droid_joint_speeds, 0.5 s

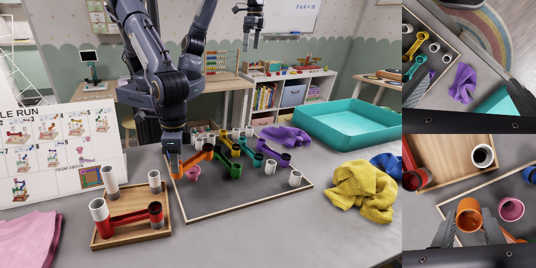R joints 30 45 -3 72 -19 55 -55, 478 -494 930, 0 0 -100, -55 84 0, 34. L joints -27 25 -4 85 -17 80 28, 431 99 1178, 0 0 -100, 0 100 0, 110. Torso joints 590. Base. Camera 794 -842 1298, -48 72 -50, 83 56 1

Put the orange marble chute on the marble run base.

[0.19, 0.09, 0.17, -0.29, -0.09, 0.18, -0.80, 0.73, 0.00, 0.00, 0.00, 0.00, 0.00, 0.00, 0.00, 0.00, 0.000, 0.000, 0.000, 0.000]
